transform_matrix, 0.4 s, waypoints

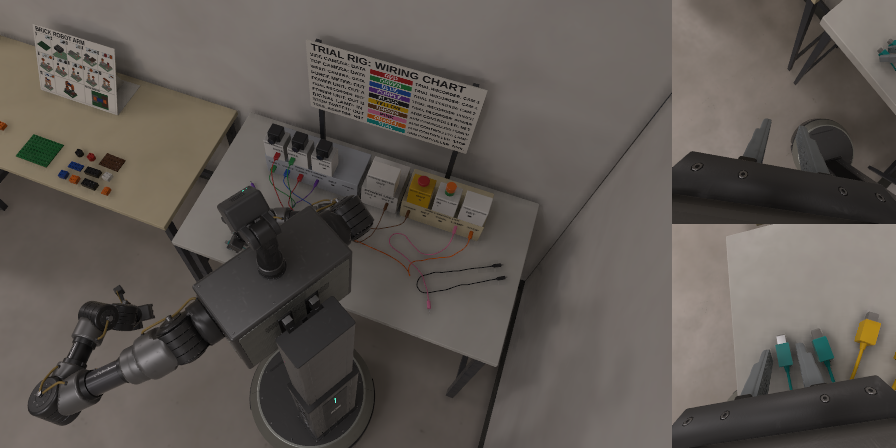R 525 -54 20, 43 27 -86, 53 -85 0, 34. L 392 342 209, 34 -16 -93, -42 -91 0, 36. Base. Camera -461 199 1874, 38 -29 -88, -63 -78 -1
right matrix: 0.733 0.529 0.428 0.525 0.458 -0.849 0.265 -0.054 0.503 0.001 -0.864 0.020; gripper: 0.034
left matrix: 0.840 -0.423 0.339 0.392 -0.392 -0.906 -0.159 0.342 0.374 0.001 -0.927 0.209; gripper: 0.036
base: 0.000 0.000 0.000

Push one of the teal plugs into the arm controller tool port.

right matrix: 0.737 0.529 0.420 0.525 0.457 -0.849 0.267 -0.054 0.498 -0.005 -0.867 0.019; gripper: 0.000
left matrix: 0.841 -0.423 0.338 0.392 -0.392 -0.906 -0.159 0.341 0.374 0.001 -0.928 0.209
